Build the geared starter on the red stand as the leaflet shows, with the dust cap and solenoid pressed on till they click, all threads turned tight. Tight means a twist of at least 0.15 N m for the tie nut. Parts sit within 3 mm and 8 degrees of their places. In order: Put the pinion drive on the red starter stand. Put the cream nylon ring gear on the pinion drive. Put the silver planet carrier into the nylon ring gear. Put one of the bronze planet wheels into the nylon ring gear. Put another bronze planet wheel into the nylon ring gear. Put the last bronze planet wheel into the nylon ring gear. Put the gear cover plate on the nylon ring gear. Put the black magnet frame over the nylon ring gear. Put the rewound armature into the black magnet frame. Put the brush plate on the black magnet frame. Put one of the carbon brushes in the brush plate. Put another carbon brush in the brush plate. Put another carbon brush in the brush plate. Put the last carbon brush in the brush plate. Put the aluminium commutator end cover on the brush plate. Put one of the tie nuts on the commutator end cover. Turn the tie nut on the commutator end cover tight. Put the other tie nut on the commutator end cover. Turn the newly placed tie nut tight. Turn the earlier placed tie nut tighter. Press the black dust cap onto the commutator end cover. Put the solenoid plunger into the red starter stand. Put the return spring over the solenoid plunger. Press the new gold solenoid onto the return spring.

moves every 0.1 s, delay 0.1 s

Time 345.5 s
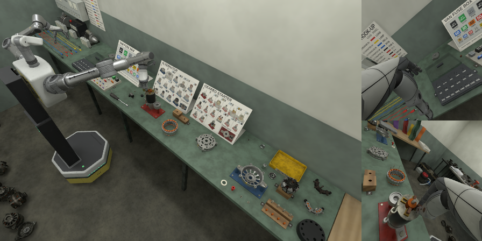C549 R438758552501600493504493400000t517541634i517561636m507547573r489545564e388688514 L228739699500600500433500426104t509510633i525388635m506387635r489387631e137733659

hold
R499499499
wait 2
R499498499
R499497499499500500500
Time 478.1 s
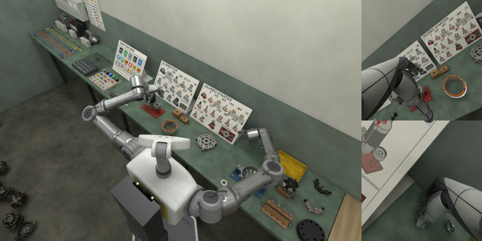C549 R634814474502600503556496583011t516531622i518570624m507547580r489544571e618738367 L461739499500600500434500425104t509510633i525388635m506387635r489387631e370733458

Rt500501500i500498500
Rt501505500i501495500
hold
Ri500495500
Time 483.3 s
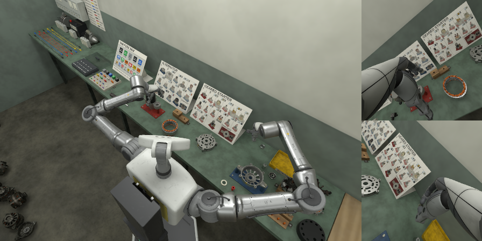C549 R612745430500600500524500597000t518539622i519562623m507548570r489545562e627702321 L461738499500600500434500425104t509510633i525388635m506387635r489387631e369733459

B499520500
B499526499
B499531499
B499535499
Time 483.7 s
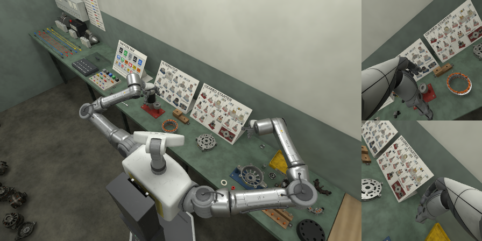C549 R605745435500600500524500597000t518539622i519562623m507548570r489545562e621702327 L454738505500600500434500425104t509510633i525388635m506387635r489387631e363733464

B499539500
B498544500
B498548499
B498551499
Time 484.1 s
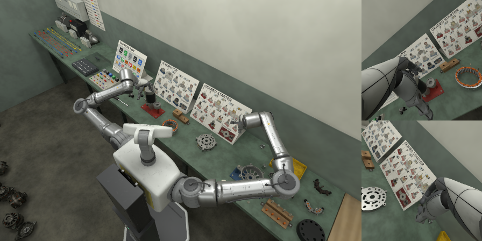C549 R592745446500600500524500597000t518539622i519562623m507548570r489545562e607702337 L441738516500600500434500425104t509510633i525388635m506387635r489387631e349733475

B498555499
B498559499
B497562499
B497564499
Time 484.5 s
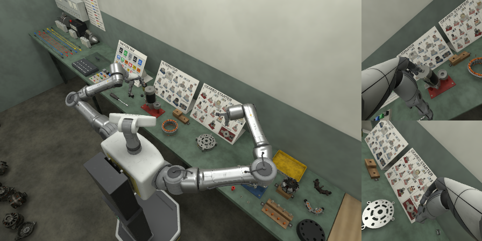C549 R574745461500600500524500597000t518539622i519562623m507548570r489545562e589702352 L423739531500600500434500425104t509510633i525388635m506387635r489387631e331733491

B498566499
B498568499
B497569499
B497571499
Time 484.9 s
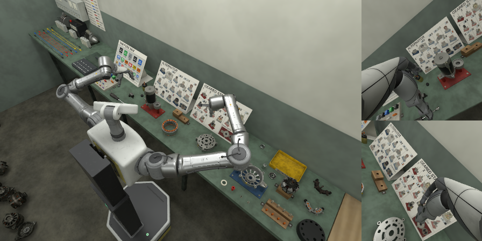C549 R551745479500600500525500597000t518539622i519562623m507548570r489545562e566702370 L401739550500600500433500425104t509510633i525388635m506387635r489387631e309733510

B497572499
B497572499
B497572499
B498571499
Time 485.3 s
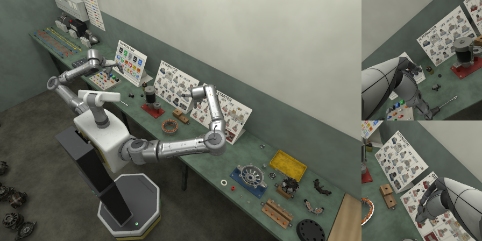C549 R524745501500600500525500597000t518539622i519562623m507548570r489545562e535702395 L373739572500600500433500426104t509510633i525388635m506387635r489387631e279733535

B498570499
B497569499
Rt501505498i500496499r500501500 B497567499
B498565499
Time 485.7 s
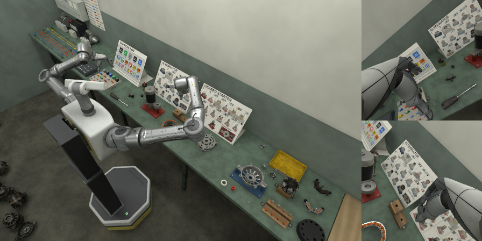C549 R504745518500600500525500597000t518539622i519562623m507548570r489545562e517702409 L353739590500600500433500426104t509510633i525388635m506387635r489387631e261733551

B498563499
B497560499
B498557499
B498554499
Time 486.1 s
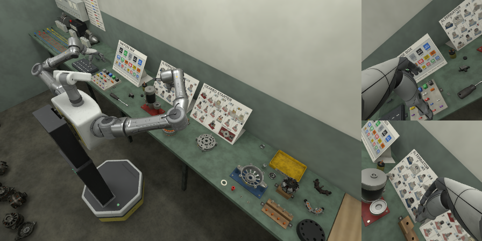C549 R480745538500600500526500597000t518540622i519562624m507548570r489546562e491702431 L330739610500600500433500426104t509510633i525388635m506387635r489387631e236733573

B498550499
B498547499
B499542499
B499538499
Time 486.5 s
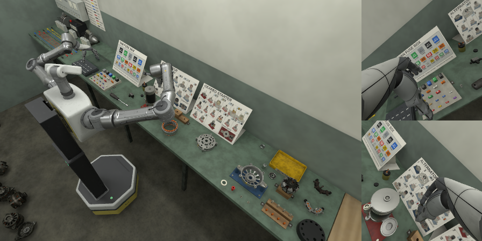C549 R465745550500600500526500597000t518540622i519562624m507548570r489546562e479702441 L315739623500600500433500426104t509510633i525388635m506387635r489387631e224732584

B499533500
B499528500
B499524500
B499519499
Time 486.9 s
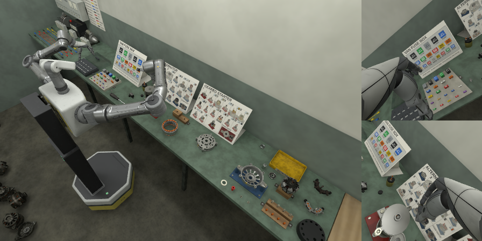C549 R454745560500600500526500597000t518540622i519562624m507548570r489546562e467702450 L304739632500600500432500426104t509510633i525388635m506387635r489387631e212732594

B499513500
B499507500
hold
hold
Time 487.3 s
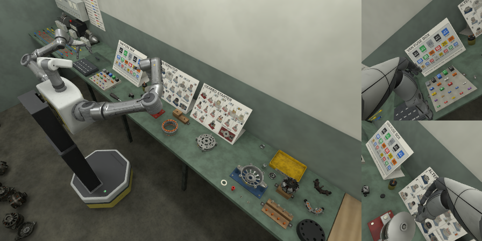C549 R449745563500600500526500597000t518540622i519562624m507548570r489546562e462702454 L299739636500600500432500426104t509510633i525388635m506387635r489387631e208732598

hold
hold
hold
hold
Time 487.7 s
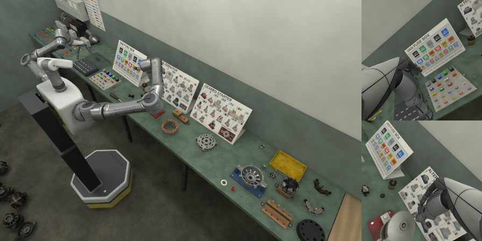C549 R450745563500600500526500597000t518540622i519562624m507548570r489546562e462702454 L300739636500600500432500426104t509510633i525388635m506387635r489387631e208733598

hold
hold
R504508496
R507517493500499500500
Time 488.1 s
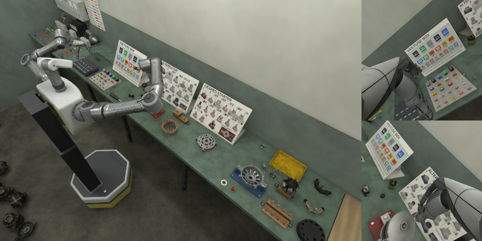C549 R450745563500600500526500597000t518540622i519562624m507548570r489546562e462702454 L300739636500600500432500426104t509510633i525388635m506387635r489387631e208733598

R507519493
R506517494
R503509496
hold
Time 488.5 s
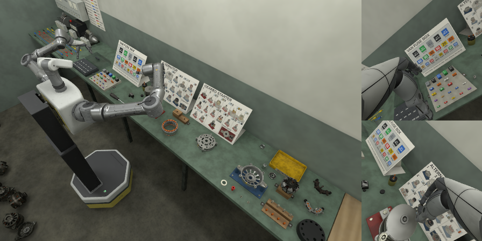C549 R453753561500600500525500597000t518540622i519562624m507548570r489546562e463705451 L300739636500600500432500426104t509510633i525388635m506387635r489387631e208733598

hold
Rt500504499i501495498
R500500499500499500500
R500501499
R499502499
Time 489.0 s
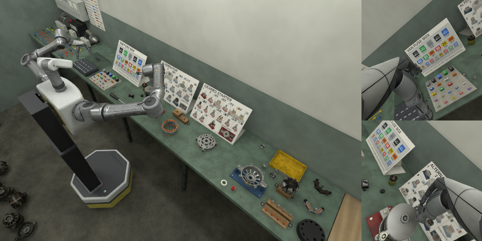C549 R453753561500600500525500597000t518540622i519562624m507548570r489546562e463706451 L300739636500600500432500426104t509510633i525388635m506387635r489387631e208733598

R499504499
R499504499
R500504498
R500504498
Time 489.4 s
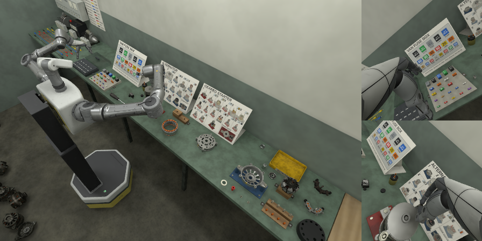C549 R452755561500600500524500597000t518540622i519562624m507548570r489546562e463707451 L300739636500600500432500426104t509510633i525388635m506387635r489387631e208733598

R500503498
R500501499
hold
R500501499
hold
R500501499500512500500t500505499i501495498m500500499r500500499
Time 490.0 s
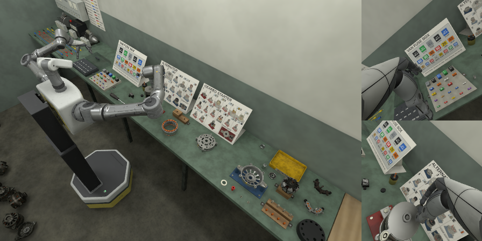C549 R452756561500600500524500597000t518540622i519562624m507548570r489546562e463707451 L300739636500600500432500426104t509510633i525388635m506387635r489387631e208733598

R499502498499533500500t500506498
R499502498499548500500t500506499m500500499
R499501499500553500500t500505499
R499501499500553499500
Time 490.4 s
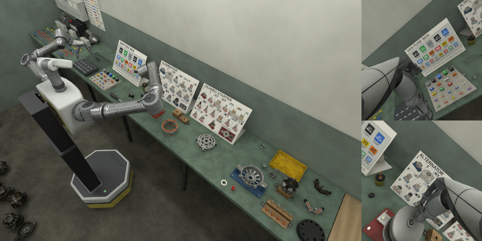C549 R452756561499600500562501578000t518540621i519562624m507548569r489546561e463702457 L300739636500600500432500426104t509510633i525388635m506387635r489387631e208732598

R499501499499553499500
R499501500499553499500e488492555
R499502500498553499500e482482553
R499502499498553500500e475471550
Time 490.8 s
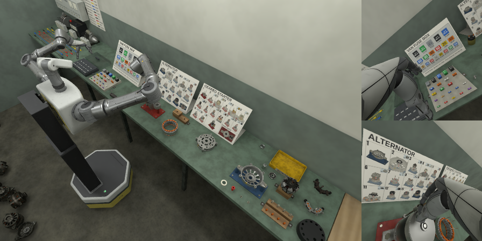C549 R452756561499600501600501509000t518540622i519562624m507548569r489546561e459698477 L300739636500600500432500426104t509510633i525388635m506387635r489387631e208732598

R499502499498553500500e471469546
R499502499498553499500e470474543
R500501498499553499500e471479539
R500501498499553500500e474486533
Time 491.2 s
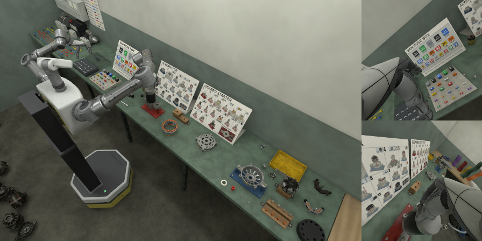C549 R452757561499600500576501435000t518541621i519563624m507548569r489546561e448686496 L299739636500600500432500426104t509510633i525388635m506387635r489387631e208732598

R500501499500553500500e484501526
R500501499500553499500
R500501499500553500500
R500501499500552501500
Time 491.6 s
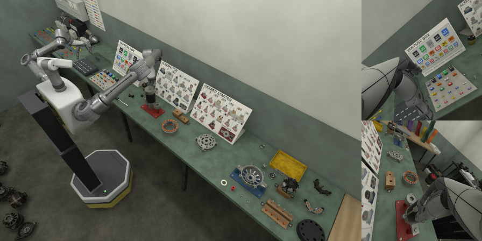C549 R452756561501600500496500400000t518541622i519563624m507548569r489546561e443687506 L300739636500600500432500426104t509510633i525388635m506387635r489387631e208732598

R500501499500553500500e512519494
R500502498500553500500t500504499i501493497m500501499r499501499
R500501498501553501500
R501501498501553501500
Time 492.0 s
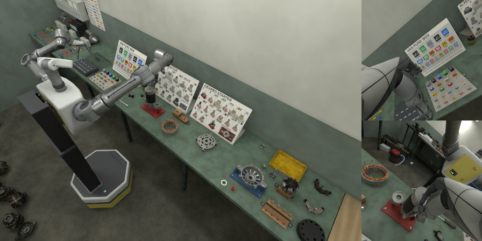C549 R452757561501600499433500426000t518540622i519562624m507548568r489546561e447692503 L300739636500600500432500426104t509510633i525388635m506387635r489387631e208733597

R501501498501553501500
R501501498501553501500
R501501498501553501500
R500501498501553501500
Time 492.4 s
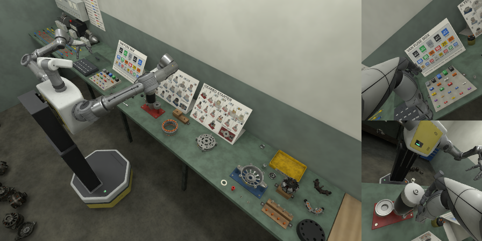C549 R452757561501600500400501507000t518540621i519562624m507549568r488547560e456692480 L300739636500600500432500426104t509510633i525388635m506387635r489387631e208733597

R500501498501553501500
R500501498501554501500e499482455
R500501498501553500500
R500501498501553500500e490475471
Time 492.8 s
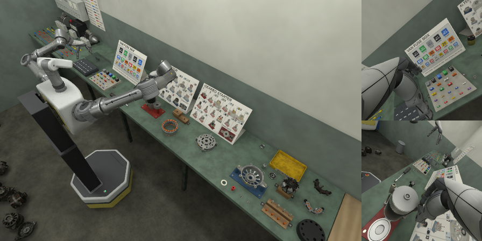C549 R452757561500600499428501570000t518539621i519561624m507549568r488547560e457686465 L300739636500600500432500426104t509510633i525388635m506387635r489387631e208733598

R499502498501553500500
R499501498501541501500
R499501498501519500500
Rt500502499i500497498
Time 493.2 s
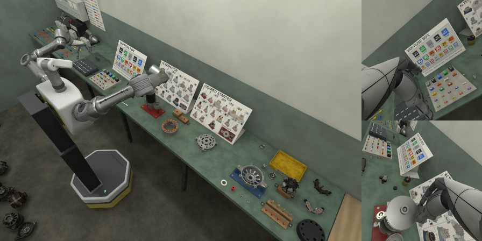C549 R452757561500600500496500600000t518539622i519562624m507549568r488547560e449670458 L299739636500600500432500426104t509510633i525388635m506387635r489387631e208732598

R500501499500501500500t500500499i500500499
Rt500499500i500501500
hold
Rt500499500i500501500
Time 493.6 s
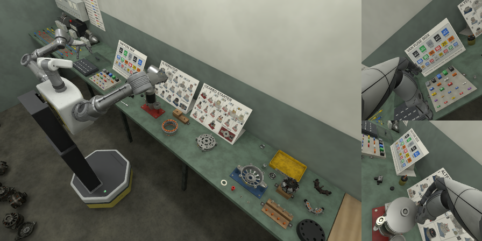C549 R452757561500600500498500600002t518538621i519563624m507549568r488547560e449670458 L300739636500600500432500426104t509510633i525388635m506387635r489387631e208733598

Rt500499500i500502500
Rt499496500i499505500
Rt499496500i499504500
Ri500503500m500499502r500499502
Rt500499501m500499506r500498505
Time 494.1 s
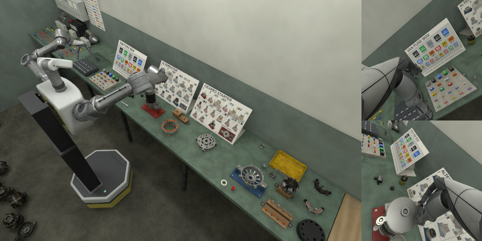C549 R452757561500600500498500600007t517535621i518567624m507549568r488547560e449670458 L300739636500600500432500426104t509510633i525388635m506387635r489387631e208733598

Ri500501500m500499506r500499506
Rm499500507r501499506
Rm499500506r501499505
Rm500499505r501498504
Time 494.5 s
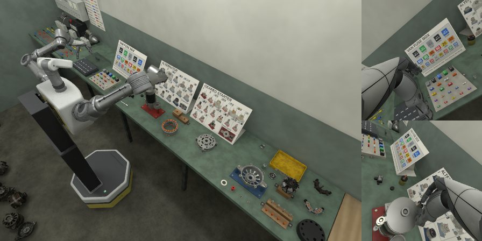C549 R452757561500600500498500600008t517534622i518568624m507548575r489545567e449670458 L300739636500600500432500426104t509510633i525388635m506387635r489387631e208733598

Rm500500502r500499503
R499499498500496500500m500500502
R499498498500488500500
R500498498500475500500
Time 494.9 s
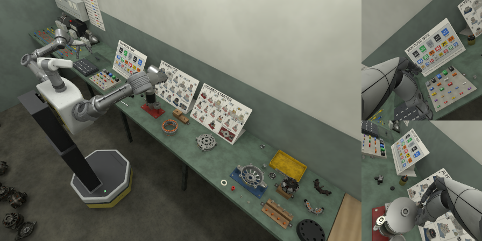C549 R452757561500600500493500600008t517534622i518569624m507547580r489543571e450672457 L299739636500600500432500426104t509510633i525388635m506387635r489387631e208733598

R501499498500460500500
R501500498500450501500
R500500499500447501500
R499500500500447501500
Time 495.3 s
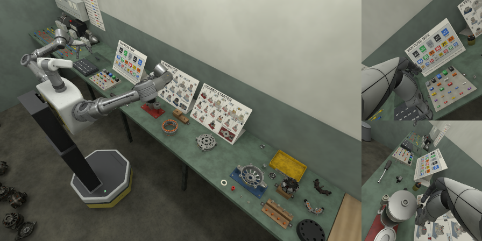C549 R452757561501600500435501576008t517534622i518569624m507547580r489544571e458688463 L300739636500600500432500426104t509510633i525388635m506387635r489387631e208733598

R498500500500447501500
R498500499499447501500
R498500499499447500500e489512557
R499499499499447499500
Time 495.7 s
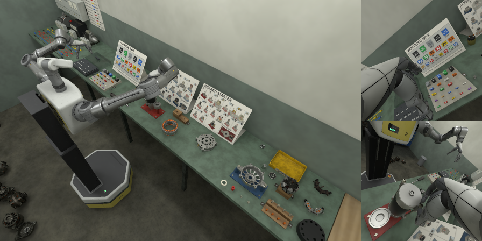C549 R452757561500600501400500506008t517534622i518569624m507547580r489544571e457695484 L300739636500600500432500426104t509510633i525388635m506387635r489387631e208733598

R499499499499446499500
R498499498498446499500
R498499498498447498500e478493538
R499499499499447498500e476482530
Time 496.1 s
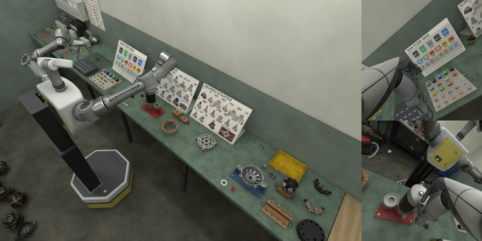C549 R452757561499600501427500432008t517534622i518569624m507547580r489544571e449695501 L300739636500600500432500426104t509510633i525388635m506387635r489387631e208733598

R499499498499447499500e478478521
R499498497499447499500
R500499498500446498500e481470506
R501499498500446498500
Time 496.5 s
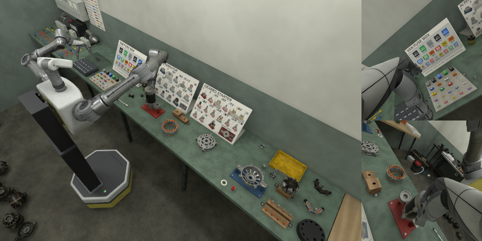C549 R451757561499600501499501400008t517534622i518569624m507547580r489544571e442684505 L299739636500600500432500426104t509510633i525388635m506387635r489387631e208733598

R500498498499447499500e490473491
R500498498500447499500
R501498497500447499500
R501498497501447499500
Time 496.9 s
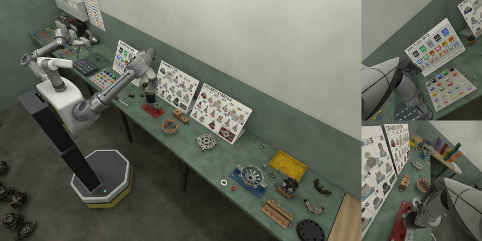C549 R452757561499600500564501423008t517534622i518569624m507547580r489544571e440675501 L299739636500600500432500426104t509510633i525388635m506387635r489387631e208732598

R500498498501447499500
R500499498501446499500
R500499499501446500500
R500499499501447500500
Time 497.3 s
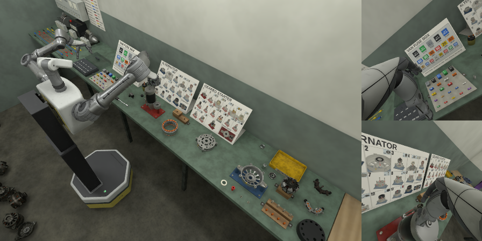C549 R452757561500600499600500494008t517534622i518569624m507547580r489544571e444671485 L300739636500600500432500426104t509510633i525388635m506387635r489387631e208733598

R501499498501447500500
R501499498501458500500
R501498498502480500500
hold
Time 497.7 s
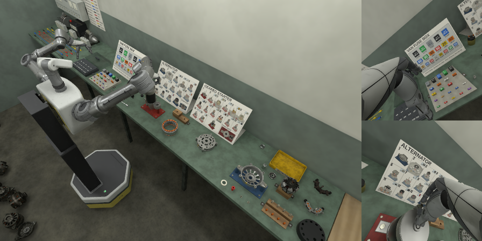C549 R452757560501600499578500563008t517534622i518569624m507547580r489544571e452675465 L300739636500600500432500426104t509510633i525388635m506387635r489387631e208733598

hold
hold
hold
R500500497
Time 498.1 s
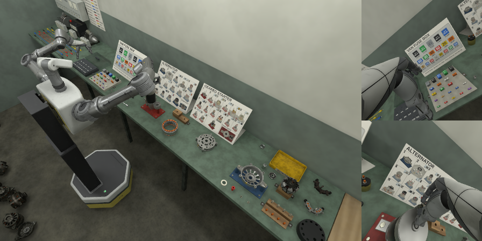C549 R452756561500600500575500566008t517534622i518569624m507547580r489544571e452676463 L299739636500600500432500426104t509510633i525388635m506387635r489387631e208733598

R500501498t500501500i500498500
Rt500505500i500495500
hold
Rt501505500i501495500
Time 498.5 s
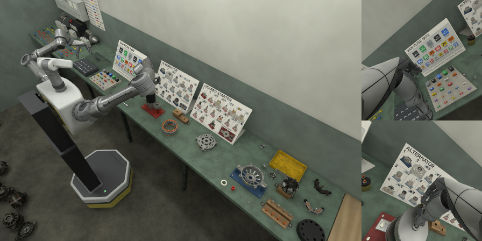C549 R452757561500600500575500566006t517535622i518567624m507547580r489544571e452676463 L300739636500600500432500426104t509510633i525388635m506387635r489387631e208733598

Rt501505500i501495500
R500499498t501505500i501495500
Rt500501499i500498499
Rt500505498i500495497m500500498r500500498
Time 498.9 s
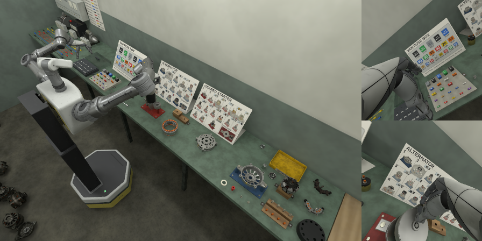C549 R452757561500600500575500566000t518539622i519562624m507547580r489544571e452676463 L300739636500600500432500426104t509510633i525388635m506387635r489387631e208733598

Rt501508496i501491495m500500496r500500497
Rt501510496i502491495r500500497
R500499498500503500500t501511496i502490495m500500497r500500497
R499499498500522500500t501510496m500500497r500500497e492491523
R499500499500543500500t501510496m500500497r500500497
